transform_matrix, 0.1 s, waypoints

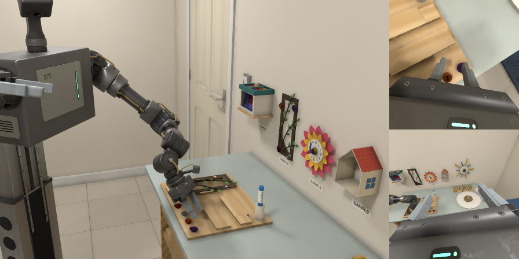R 420 -405 605, 84 51 -19, 54 -83 15, 110. L 589 76 73, 57 -3 -82, -6 -100 0, 39. Base. Camera 951 -980 770, -31 89 -33, 94 33 0
right matrix: 0.078 0.541 0.837 0.420 0.228 -0.827 0.514 -0.405 0.970 0.151 -0.188 0.605; gripper: 0.110
left matrix: 0.816 -0.062 0.574 0.589 -0.053 -0.998 -0.033 0.076 0.575 -0.003 -0.818 0.073; gripper: 0.039
base: 0.000 0.000 0.000

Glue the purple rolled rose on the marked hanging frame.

right matrix: 0.077 0.542 0.837 0.420 0.229 -0.827 0.514 -0.404 0.970 0.151 -0.188 0.605
left matrix: 0.816 -0.068 0.575 0.586 -0.056 -0.998 -0.038 0.048 0.576 -0.001 -0.818 0.063
base: 0.000 0.000 -0.001
